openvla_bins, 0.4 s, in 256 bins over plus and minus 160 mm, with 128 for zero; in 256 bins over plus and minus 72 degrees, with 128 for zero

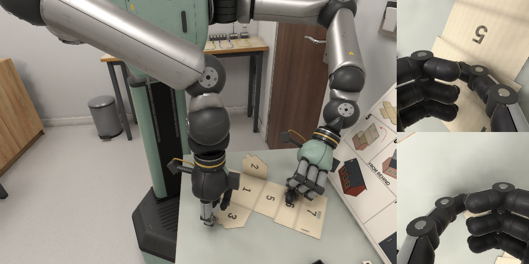R 30 188 531, 6 87 49, 36 -47 80, 0, tips 0 0 145, 23 11 108, 0 11 108, -23 11 108. L 220 154 575, -52 85 -1, 11 8 99, 0, tips 0 -2 144, 23 -11 108, 0 -11 108, -23 -11 108. Base. Camera 470, -7 -84 -54

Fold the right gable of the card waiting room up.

136 130 134 122 127 130 0 128 128 128 128 128 128 128 128 128 128 128 128 127 128 127 128 128 128 0 128 129 128 128 128 128 128 128 128 128 128 128 128 128 128
